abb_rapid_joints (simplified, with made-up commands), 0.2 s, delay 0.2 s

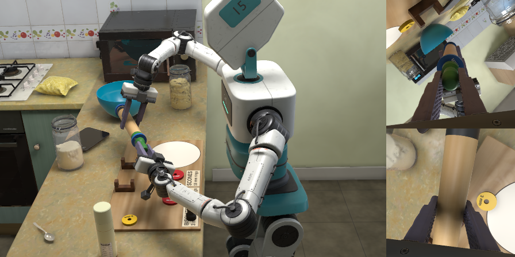R joints 110 49 -97 114 -92 79 142, 495 -178 154, 36 9 -93, -90 -22 -37, 43. L joints 49 57 -68 114 -16 22 52, 446 6 163, 24 -97 0, 85 21 48, 27. Torso joints 392. Base. Camera 413 1594 1074, -8 -88 -47, -99 11 -4
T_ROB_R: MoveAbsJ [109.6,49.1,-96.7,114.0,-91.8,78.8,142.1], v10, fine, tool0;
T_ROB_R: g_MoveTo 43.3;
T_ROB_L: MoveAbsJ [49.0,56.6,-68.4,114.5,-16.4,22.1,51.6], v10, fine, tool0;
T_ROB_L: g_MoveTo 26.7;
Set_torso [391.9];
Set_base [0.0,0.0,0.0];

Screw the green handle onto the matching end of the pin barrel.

T_ROB_R: MoveAbsJ [110.0,42.4,-97.1,102.1,-81.3,86.0,135.1], v300, fine, tool0;
T_ROB_R: g_MoveTo 33.3;
T_ROB_L: MoveAbsJ [39.1,53.4,-56.0,114.8,-35.0,24.5,12.4], v300, fine, tool0;
T_ROB_L: g_MoveTo 0.2;
